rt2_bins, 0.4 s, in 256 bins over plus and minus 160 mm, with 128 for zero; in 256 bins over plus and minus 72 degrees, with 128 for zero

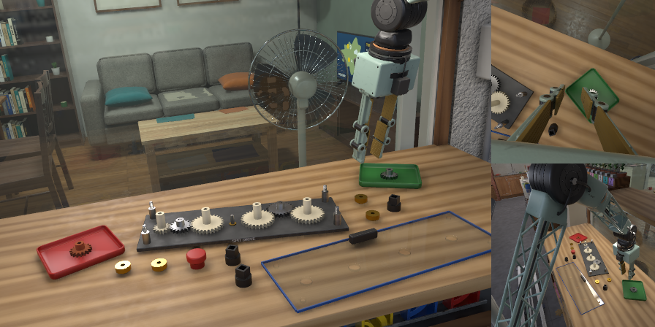R 732 272 95, 21 6 -98, 24 -97 -1, 46. Base. Camera -226 816 495, 91 -22 -36, -26 -96 -7

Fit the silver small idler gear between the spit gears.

0 133 81 112 128 128 120 189 128 128 128
